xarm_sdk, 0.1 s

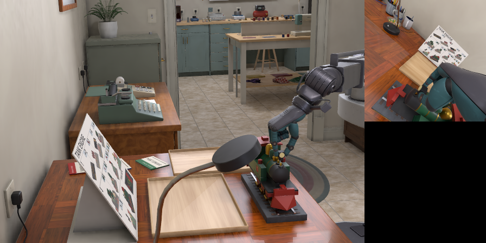R 643 465 188, 1 -1 -100, 99 -11 2, 0, tips 15 36 121, 16 64 122, 7 33 70, -8 29 64, -17 31 57. Base. Camera 1218 1713 659, -21 -94 -26, -97 23 -3
arm.set_servo_cartesian([642.5, 465.2, 188.0, 179.1, 0.4, 83.4])
arm.set_gripper_position(0)
arm.move_thumb(15.1, 35.7, 120.6)
arm.move_index(15.7, 63.8, 122.1)
arm.move_middle(6.9, 32.8, 70.1)
arm.move_ring(-8.3, 28.6, 64.0)
arm.move_little(-17.5, 31.3, 56.5)
base.move(0.0, 0.0, 0.0)

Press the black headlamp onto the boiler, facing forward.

arm.set_servo_cartesian([642.0, 464.8, 186.0, 179.6, 1.1, 80.5])
arm.move_thumb(16.6, 45.9, 116.7)
arm.move_index(17.4, 51.8, 119.2)
arm.move_middle(6.9, 33.0, 69.3)
arm.move_ring(-8.7, 28.6, 62.4)
arm.move_little(-16.4, 30.9, 58.0)
base.move(-0.2, -0.1, 0.0)
